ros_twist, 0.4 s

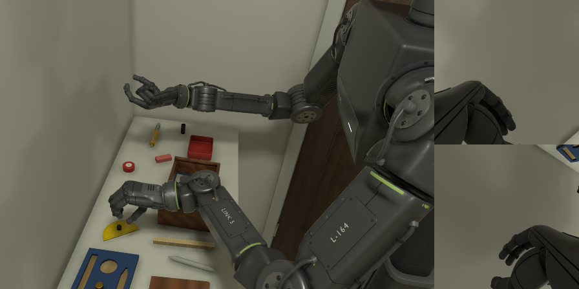R 607 -209 1070, 85 -9 52, 33 86 -39, 24, tips 13 21 104, 20 58 105, 5 58 105, -8 34 56, -18 33 50. L 552 93 917, 62 21 -75, -76 -5 -65, 20, tips 15 0 104, 17 -32 94, 4 -34 92, -9 -32 89, -18 -35 82. Base. Camera 338 636 1516, 3 -82 -57, -99 -12 12

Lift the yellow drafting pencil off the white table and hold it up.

right_twist: {linear: {x: 0.007, y: -0.071, z: -0.064}, angular: {x: 0.83, y: 0.93, z: -0.39}}
right_gripper: {position: 0.024}
right_thumb: {thumb_x: 0.000, thumb_y: 0.000, thumb_z: 0.000}
right_index: {index_x: 0.000, index_y: 0.000, index_z: 0.000}
right_middle: {middle_x: 0.000, middle_y: 0.000, middle_z: 0.000}
right_ring: {ring_x: 0.000, ring_y: 0.000, ring_z: 0.000}
right_little: {little_x: 0.000, little_y: 0.000, little_z: 0.000}
left_twist: {linear: {x: -0.001, y: -0.002, z: -0.002}, angular: {x: 0.01, y: 0.00, z: -0.01}}
left_gripper: {position: 0.020}
left_thumb: {thumb_x: 0.000, thumb_y: 0.000, thumb_z: 0.000}
left_index: {index_x: 0.000, index_y: 0.000, index_z: 0.000}
left_middle: {middle_x: 0.000, middle_y: 0.000, middle_z: 0.000}
left_ring: {ring_x: 0.000, ring_y: 0.000, ring_z: 0.000}
left_little: {little_x: 0.000, little_y: 0.000, little_z: 0.000}
cmd_vel: {linear: {x: 0.000, y: 0.000}, angular: {z: 0.000}}
